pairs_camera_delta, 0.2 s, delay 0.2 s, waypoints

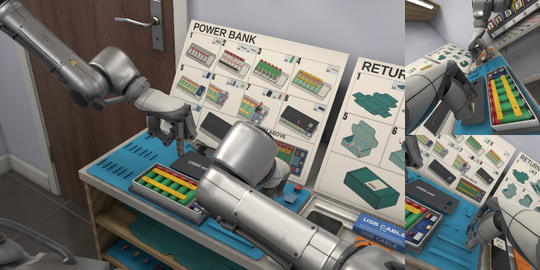R 102 130 820, -8 78 62, 62 -45 64, 6, tips 17 34 123, 19 66 124, 7 48 70, -11 45 62. L -48 35 934, 28 87 41, -89 8 45, 0, tips 22 -47 87, 19 -51 134, 6 -47 80, -11 -43 72. Base. Camera 604, 0 -85 -53

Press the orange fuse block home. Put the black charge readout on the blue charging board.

R: position x=-83 y=-23 z=+24 rotation rx=-0.1 ry=-0.4 rz=-0.3 grip=-6 thumb thumb_x=+1 thumb_y=+6 thumb_z=-2 index index_x=+0 index_y=-5 index_z=-2 middle middle_x=+0 middle_y=-1 middle_z=+1 ring ring_x=+0 ring_y=-1 ring_z=+1 | L: position x=-8 y=-11 z=+8 rotation rx=+1.0 ry=-1.4 rz=+2.2 thumb thumb_x=+0 thumb_y=+0 thumb_z=+0 index index_x=+0 index_y=+0 index_z=+0 middle middle_x=+0 middle_y=+0 middle_z=+0 ring ring_x=+0 ring_y=+0 ring_z=+0 | base forward=+0 left=+0 turn_left=+0.0
